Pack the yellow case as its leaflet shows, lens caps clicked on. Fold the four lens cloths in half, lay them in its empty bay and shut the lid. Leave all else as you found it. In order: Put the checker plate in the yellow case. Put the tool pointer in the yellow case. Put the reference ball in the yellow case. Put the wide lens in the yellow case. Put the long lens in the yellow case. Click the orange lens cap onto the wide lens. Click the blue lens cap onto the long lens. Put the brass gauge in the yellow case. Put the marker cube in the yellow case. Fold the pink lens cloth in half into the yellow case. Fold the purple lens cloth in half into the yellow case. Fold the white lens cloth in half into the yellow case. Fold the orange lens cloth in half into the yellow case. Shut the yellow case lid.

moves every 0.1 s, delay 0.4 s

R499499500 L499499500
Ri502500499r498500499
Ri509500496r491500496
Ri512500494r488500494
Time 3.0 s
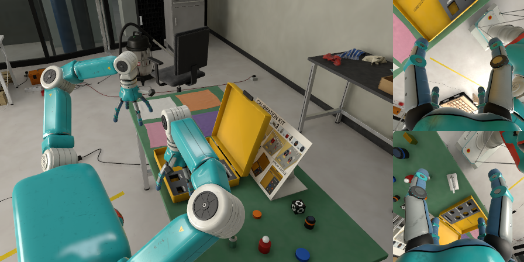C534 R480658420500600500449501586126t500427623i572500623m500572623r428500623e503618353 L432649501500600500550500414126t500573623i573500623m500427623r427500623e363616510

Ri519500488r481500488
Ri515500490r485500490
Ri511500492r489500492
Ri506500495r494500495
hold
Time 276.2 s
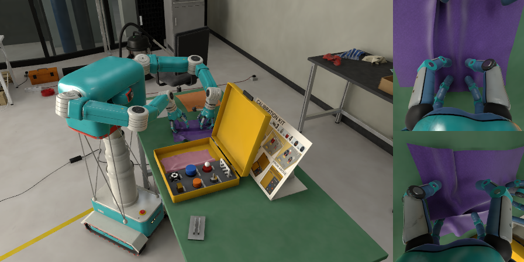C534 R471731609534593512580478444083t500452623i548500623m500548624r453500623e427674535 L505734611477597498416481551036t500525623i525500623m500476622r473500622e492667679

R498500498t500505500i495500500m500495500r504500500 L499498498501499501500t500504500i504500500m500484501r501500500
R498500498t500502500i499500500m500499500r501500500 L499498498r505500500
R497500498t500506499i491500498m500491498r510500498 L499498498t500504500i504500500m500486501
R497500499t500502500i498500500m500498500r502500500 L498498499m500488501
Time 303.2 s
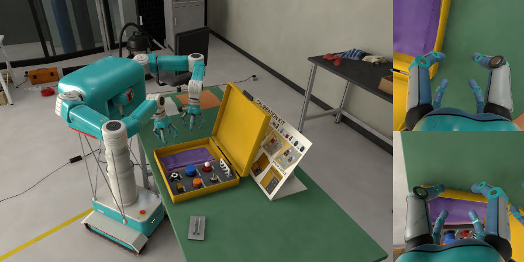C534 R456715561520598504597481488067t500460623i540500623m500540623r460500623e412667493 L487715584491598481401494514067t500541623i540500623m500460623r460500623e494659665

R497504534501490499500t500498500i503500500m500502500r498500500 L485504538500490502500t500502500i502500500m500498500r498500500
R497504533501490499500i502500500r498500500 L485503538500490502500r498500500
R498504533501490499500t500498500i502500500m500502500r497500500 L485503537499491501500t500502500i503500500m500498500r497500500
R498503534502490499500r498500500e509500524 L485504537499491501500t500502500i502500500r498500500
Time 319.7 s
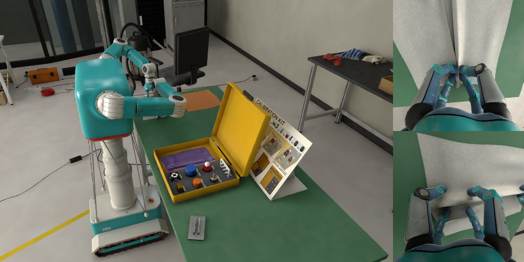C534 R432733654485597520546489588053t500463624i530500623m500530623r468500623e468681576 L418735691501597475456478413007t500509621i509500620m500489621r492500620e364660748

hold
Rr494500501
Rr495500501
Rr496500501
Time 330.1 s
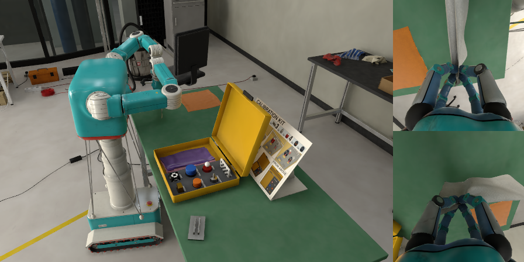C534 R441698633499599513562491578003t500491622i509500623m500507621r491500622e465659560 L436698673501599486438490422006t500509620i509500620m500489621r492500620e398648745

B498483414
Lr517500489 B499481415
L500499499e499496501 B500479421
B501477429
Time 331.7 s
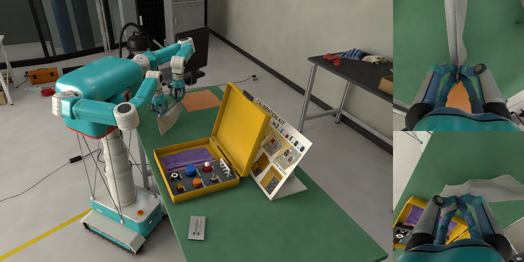C534 R446698590507599512596490526002t500491622i509500622m500507621r491500622e420659516 L466698626493599488404490473006t500508620i509500620m500489621r493500620e479647704

hold
B500500500
hold
hold
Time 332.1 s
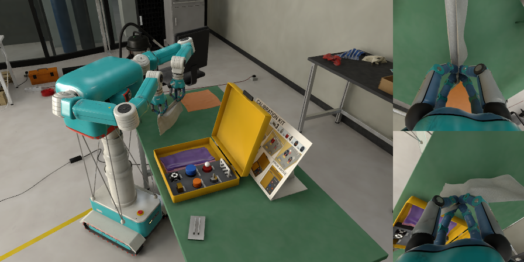C534 R446699590506599512596491527002t500491622i509500622m500507621r491500622e420659516 L466698626493599488404490473006t500508620i509500620m500489621r493500620e479647704

hold
hold
hold
hold
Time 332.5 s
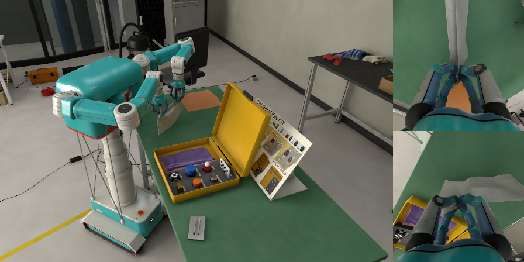C534 R447699590506599512596491527002t500491622i509500622m500507621r491500622e421659516 L466698626493599488404490473006t500508620i509500620m500489621r493500620e479647704

hold
hold
hold
hold
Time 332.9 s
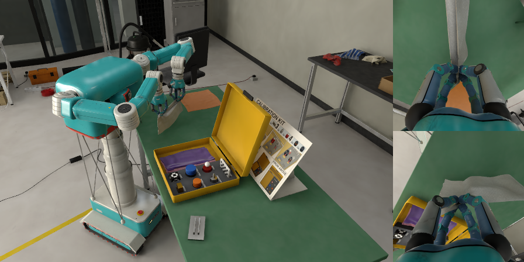C534 R446699590506599512596491527002t500491622i509500622m500507621r491500622e421659516 L466698626493599488404490473006t500508620i509500620m500489621r493500620e479647704

hold
L500499499
R499499498500502500500 L501499497500502500500
R500499496500504500500 L503499494500504500500
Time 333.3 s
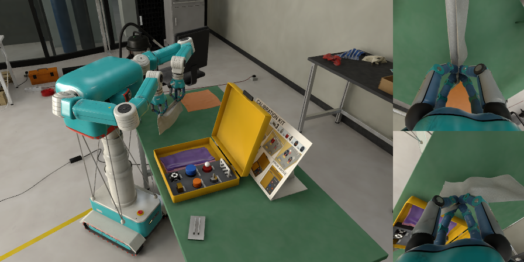C534 R446699590506599512596491527002t500491622i509500622m500507621r491500622e421659516 L466698626493599488404490473006t500508620i509500620m500489621r493500620e479647704

R500500493500505500500 L506500489500505500500
R500501491500507500500 L508501485500507500500
R500501489499509500500 L510501481500509500500
R500501487499511500500 L512501478500510499500
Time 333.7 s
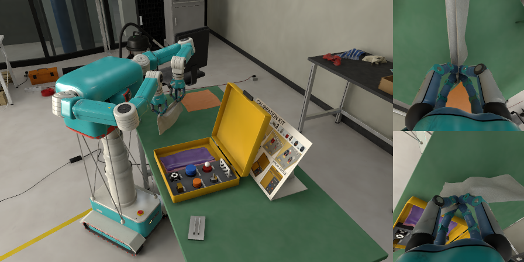C534 R446699590506599512596491526002t500491622i509500622m500507621r491500622e420659516 L466698625493599488404490474006t500508620i509500620m500489621r493500620e479647704

R500501487500511500500 L513501476500511499500
R501501486500511500500 L513501476500512500500
R501501486500511500500 L513501476500512500500
R501501487499512500500 L513501476500511499500
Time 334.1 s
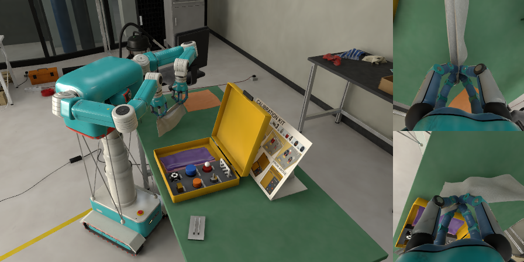C534 R446699585508599510599491514002t500491622i509500622m500507621r491500622e419660513 L470699618491599490402490486005t500508620i509500620m500489621r493500620e484650697

R501501487499512501500 L512501475500511499500
R501501487500511501500 L512501475500511499500
R502501487500511500500 L511501475500511500500
R502501488500511500500 L511501474500512500500
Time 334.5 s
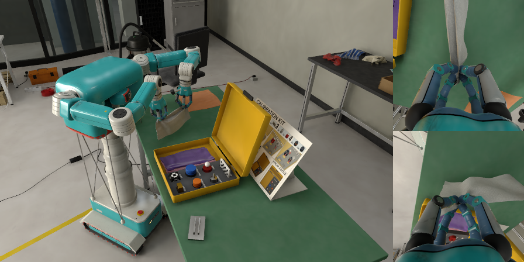C534 R447701579509599509600491498002t500491622i509500622m500507621r491500622e417661508 L476700607490599492401490503005t500508620i509500620m500489621r493500620e489654685

R502501488500512500500 L511501474500512499500
R502501488499512500500 L511501474500511499500
R503501487499511500500 L511501474500511499500
R504502487500510500500 L510502475499511499500
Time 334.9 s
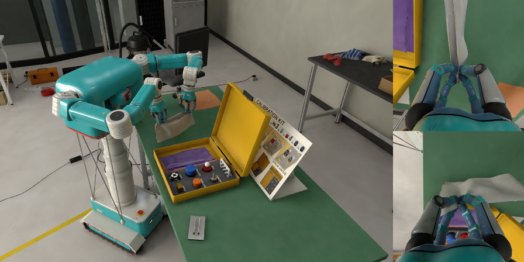C534 R448701573510599507598492481002t500491623i509500622m500507621r491500622e415661504 L481701596489599494402490520005t500508620i509500620m500489621r493500620e491656673

R504504485500508500500 L509504476499508500500
R505506483499505500500 L509505477499505500500
R506508482 L508507478499502499500
R507509481499501499500 L508509479
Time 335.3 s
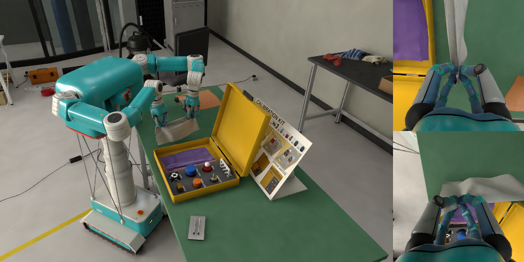C534 R449703568511599505593492465002t500491623i509500622m500506621r491500622e413662501 L486702585489599496407491536005t500508620i509500620m500489621r493500620e492658661

R507509479 L507509480499500499500
R507509479499500500500 L507509480498500499500
R507509480498500500500 L507509480
R507510480498500499500 L508509481499500499500
